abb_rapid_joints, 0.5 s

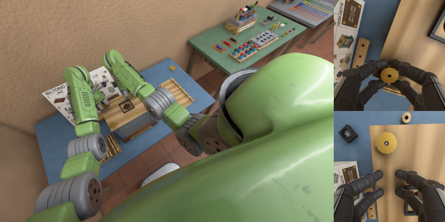R joints -10 22 51 25 139 121 -32, 614 -101 1014, 0 0 -100, -100 -2 0, 19, tips 18 -18 147, 18 18 147, -18 18 147, -18 -18 146. L joints -15 37 10 61 128 137 164, 614 60 1012, 1 0 -100, -93 -36 -1, 3, tips 18 10 145, 18 -10 145, -18 -9 144, -18 9 145. Torso joints 845. Base. Camera 85 -36 1673, 39 -27 -88, -56 -83 0
T_ROB_R: MoveAbsJ [-10.2,21.8,51.0,25.1,138.8,120.6,-32.1], vmax, fine, tool0;
T_ROB_R: g_MoveTo 19.2;
T_ROB_R: Set_thumb [18.1,-17.6,146.6];
T_ROB_R: Set_index [18.4,17.6,146.6];
T_ROB_R: Set_middle [-18.4,17.7,146.6];
T_ROB_R: Set_ring [-18.4,-17.8,146.2];
T_ROB_L: MoveAbsJ [-14.6,36.9,9.6,61.0,128.3,136.6,164.2], vmax, fine, tool0;
T_ROB_L: g_MoveTo 3.4;
T_ROB_L: Set_thumb [18.3,9.6,145.0];
T_ROB_L: Set_index [18.4,-9.8,145.2];
T_ROB_L: Set_middle [-18.4,-8.6,144.4];
T_ROB_L: Set_ring [-18.4,8.8,144.7];
Set_torso [845.0];
Set_base [0.0,0.0,0.0];

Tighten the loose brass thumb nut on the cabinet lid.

T_ROB_R: MoveAbsJ [-10.2,21.3,50.1,25.4,139.4,119.5,-31.4], vmax, fine, tool0;
T_ROB_R: g_MoveTo 27.8;
T_ROB_R: Set_index [18.4,26.7,148.5];
T_ROB_R: Set_middle [-18.4,25.1,149.4];
T_ROB_R: Set_ring [-18.4,-17.9,146.2];
T_ROB_L: MoveAbsJ [-14.5,36.0,11.6,59.3,129.3,135.6,141.6], vmax, fine, tool0;
T_ROB_L: g_MoveTo 0.0;
T_ROB_L: Set_thumb [18.3,-0.4,140.8];
T_ROB_L: Set_index [18.4,8.5,137.0];
T_ROB_L: Set_middle [-18.4,6.5,138.0];
T_ROB_L: Set_ring [-18.4,-7.8,137.7];
Set_base [0.1,0.0,0.0];
